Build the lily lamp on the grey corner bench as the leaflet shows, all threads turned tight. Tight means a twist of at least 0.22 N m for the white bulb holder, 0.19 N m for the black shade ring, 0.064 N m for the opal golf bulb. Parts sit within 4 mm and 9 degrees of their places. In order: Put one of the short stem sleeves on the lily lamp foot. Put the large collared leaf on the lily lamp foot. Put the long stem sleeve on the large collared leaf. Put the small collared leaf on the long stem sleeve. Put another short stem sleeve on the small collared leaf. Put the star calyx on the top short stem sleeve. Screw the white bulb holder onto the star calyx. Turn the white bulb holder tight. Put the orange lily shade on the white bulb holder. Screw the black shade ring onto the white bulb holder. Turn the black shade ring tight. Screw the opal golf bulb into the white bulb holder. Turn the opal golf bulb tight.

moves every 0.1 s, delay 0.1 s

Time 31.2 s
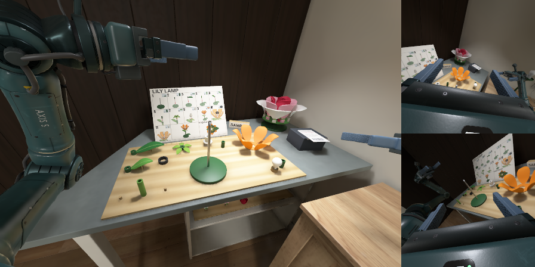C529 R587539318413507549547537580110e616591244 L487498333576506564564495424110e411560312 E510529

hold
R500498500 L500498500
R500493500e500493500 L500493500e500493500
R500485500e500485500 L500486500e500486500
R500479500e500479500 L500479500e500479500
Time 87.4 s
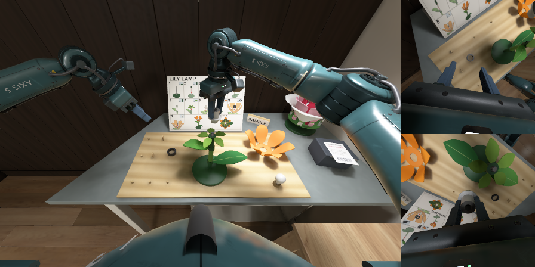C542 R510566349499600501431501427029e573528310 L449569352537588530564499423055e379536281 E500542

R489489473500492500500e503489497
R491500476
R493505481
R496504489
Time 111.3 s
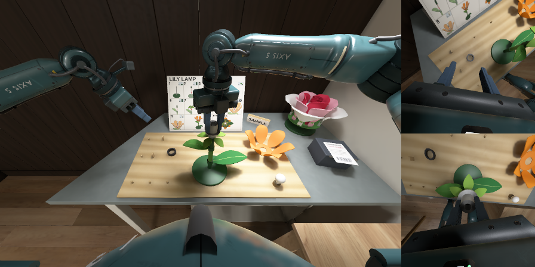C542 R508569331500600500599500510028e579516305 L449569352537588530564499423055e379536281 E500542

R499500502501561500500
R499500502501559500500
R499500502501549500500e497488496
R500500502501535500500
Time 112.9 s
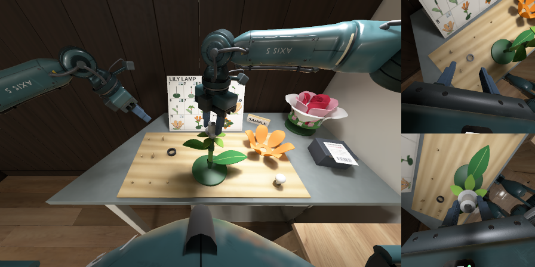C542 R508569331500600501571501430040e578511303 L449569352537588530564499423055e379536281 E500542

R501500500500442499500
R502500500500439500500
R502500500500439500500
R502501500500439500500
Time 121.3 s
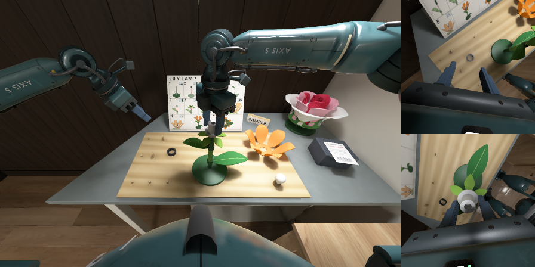C542 R508569331500600500557500418046e578512304 L449569352537588530564499423055e379536281 E500542

hold
R500501500
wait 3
R501489500
R504478500500499500524
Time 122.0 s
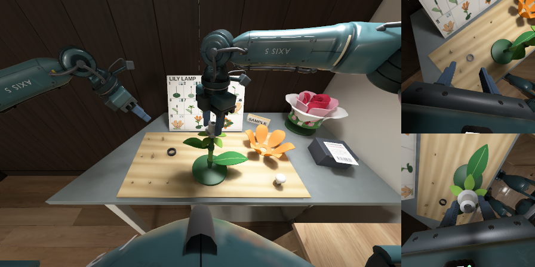C542 R508569331500600500557500418046e578512304 L449569352537588530564499423055e379536281 E500542

R514474500501499500500
R526480500501498499500
R537489500502495498500
R543500501503491496500e532499485
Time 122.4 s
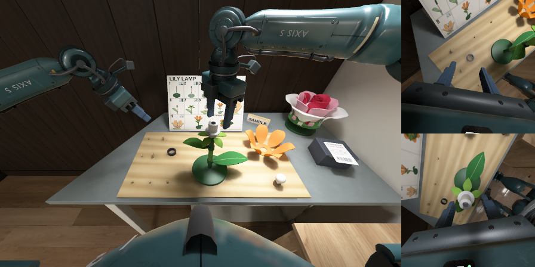C542 R514560331501600501558500419065e582508301 L449569352537588530564499423055e379536281 E500542

R551514501505484494500
R556525502507478492500
R557535503510474491500
R554541504512471491500
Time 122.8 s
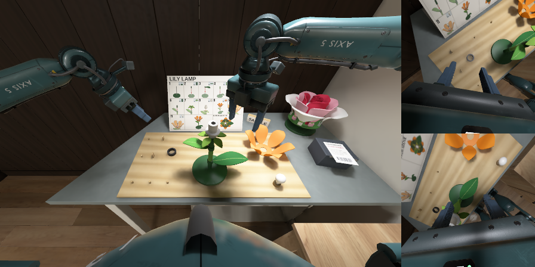C542 R534565332507599509575501434070e598511294 L449569352538588530564499423055e379536281 E500542

R552543504513469492500
R550543504514470494500e544529460
R549542504513473496500
R548542504512476497500
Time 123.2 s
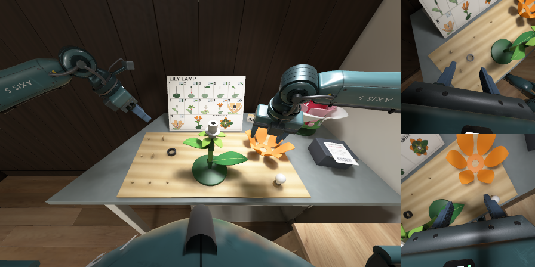C542 R556583333509595531596501471070e617523280 L449569352538588530564499423055e379536281 E500542

R544542504509482498500
R536540505506489499500
R522533508503495499500
R509523509
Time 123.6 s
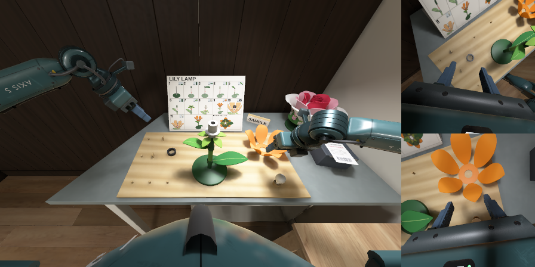C542 R574600335501589545600500498070e629535262 L449569352537588530564499423055e379536281 E500542

R501512506
R500504502500500500500
R500500500
hold
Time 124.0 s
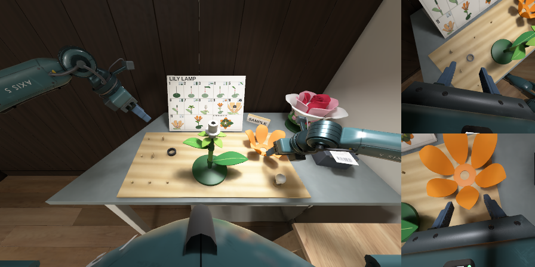C542 R576607338500589546600500500070e629537263 L449569352537588530564499423055e379536281 E500542

hold
hold
R499508504
R499517508e495500512
R499523511e493501516
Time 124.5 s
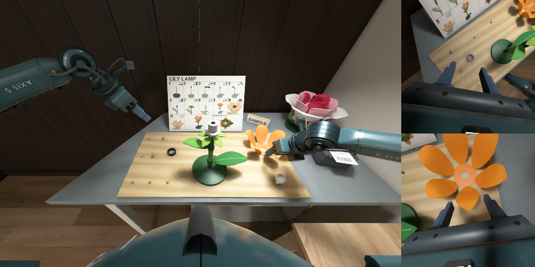C542 R576609339500589546600500500070e628537264 L449569352537588530564499423055e379536281 E500542

R499522511500500500500
R499519509
R500516508
R500514508
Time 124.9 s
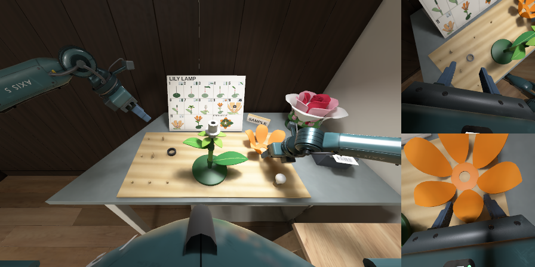C542 R576617343500589545600500500070e626538270 L449569352537588530564499423055e379536281 E500542

R500513506500500500485
R500508504
hold
hold
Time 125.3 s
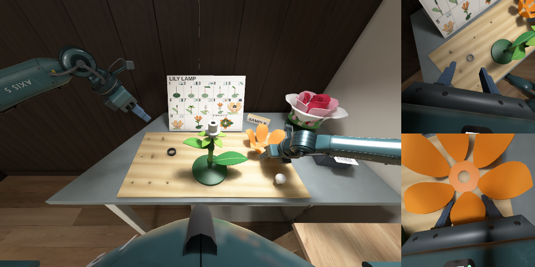C542 R576622345500589546600500500059e624540273 L449569352537588530564499423055e379536281 E500542

hold
hold
hold
R499489500499500500496 L505512502499496501503
R498476499 L509525504497489503500
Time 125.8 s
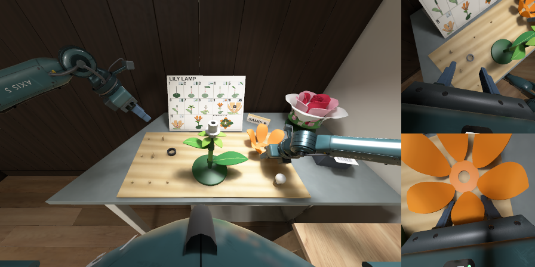C542 R576622345500589546600500500057e624540273 L449569352537588530564499423055e379536281 E500542

R491460497500498500500 L513536505493475506500e515500519
R482450494501495500500 L514541505489462508500e525497528
R473445490500488500500 L513541504486454508500
R466446487500482500500e501484495 L512539503484450507500
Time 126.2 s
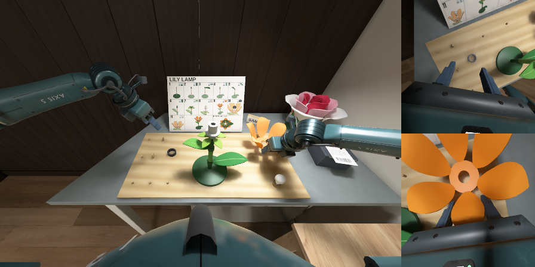C542 R572608344499589546600500503057e625536270 L454583354521593530585498448058e385537289 E500542

R462445486500477500500e500481497 L513536502483449503500
R461446484500473500500e498482499 L515538501483449500500
R461446484499470501500e496481501 L517542501484454498500
R461446484500469501500 L518544501487462496500
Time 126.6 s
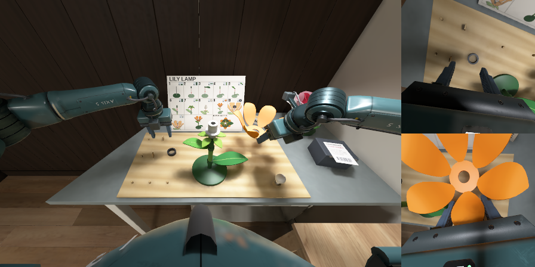C542 R555581337483589542592499539057e625526269 L460601355499600509596499527058e405542303 E500542

R462446484500470500500 L512538501493477497500
R462446484500472500500 L505528501498490499500
R465449485500477501500 L501514500
R468457486500482501500e484478512
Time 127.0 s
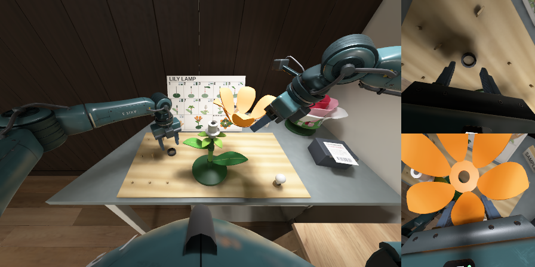C542 R539559330467589531568500573057e620518273 L465616355501600499584500554058e410549305 E500542

R469473486500489500500
R468489487500493500500
R472502489
R479507492
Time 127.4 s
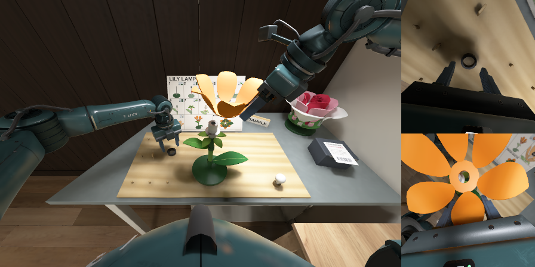C542 R528549325463589526557499582057e615512278 L465616355501600499585499553058e410549305 E500542

R489506495
hold
hold
hold
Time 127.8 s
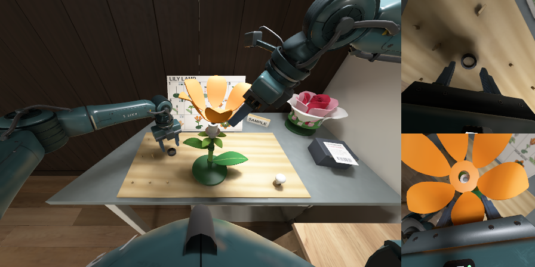C542 R522551322463589525556500583057e612511280 L464616355501600499585499553058e410549305 E500542

hold
hold
R499505500500499500500
R499510500499499499500
R498512501499499498500
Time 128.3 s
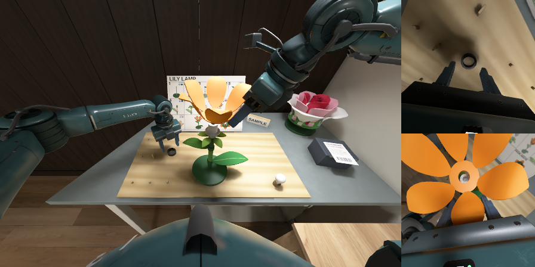C542 R522553322463589525556500583057e612511280 L464616355501600499585499553058e410549305 E500542

R498510501
R499508500500499499500
R500506500
R500504500
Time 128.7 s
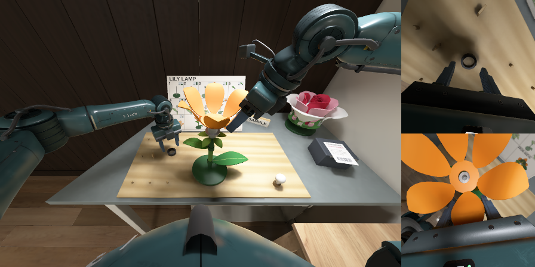C542 R522557323464590524555499584057e611512282 L464616355501600499585499553058e410549305 E500542

R500504500
R500505500
R500506500
R500506500
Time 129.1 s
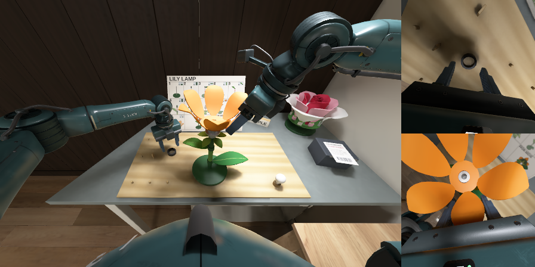C542 R522559323464590524555499584057e611513282 L464616355501600499585499553058e410549305 E500542

R500506500
hold
hold
hold
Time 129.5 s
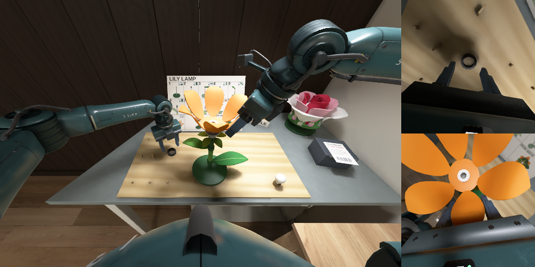C542 R522560323464590524555499584058e612514283 L464616355501600499585499553058e410549305 E500542

R500508500 L500510501
R500515500e501502500 L500520502501500500500
R500517500 L500524501
R500511500 L500518501500500500476
